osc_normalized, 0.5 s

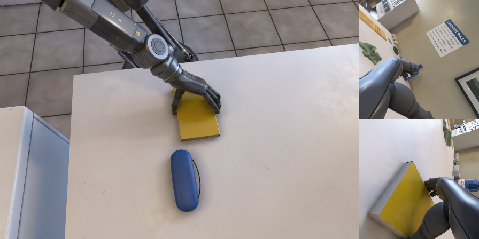R 498 -398 12, 38 -35 -86, 70 71 2, 96, tips 15 -14 121, 20 113 120, 4 109 123, -13 108 121, -28 103 103. L 465 -64 416, 50 -85 16, -87 -50 5, 96, tips 15 12 123, 21 -106 124, 4 -106 125, -13 -107 122, -28 -104 102. Camera 650 -682 639, -25 33 -91, 80 60 0

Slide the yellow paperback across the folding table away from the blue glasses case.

[-0.339, -0.351, -0.003, 0.000, 0.000, 0.000, -0.99, -0.002, -0.006, 0.000, 0.007, 0.001, 0.000, 0.000, 0.000, 0.000, -0.001, -0.016, 0.005, 0.000, 0.000, 0.000, 0.000, 0.000, 0.000, 0.000, 0.000, 0.000, -1.00, 0.000, 0.000, 0.000, 0.000, 0.000, 0.000, 0.000, 0.000, 0.000, 0.000, 0.000, 0.000, 0.000, 0.000, 0.000]
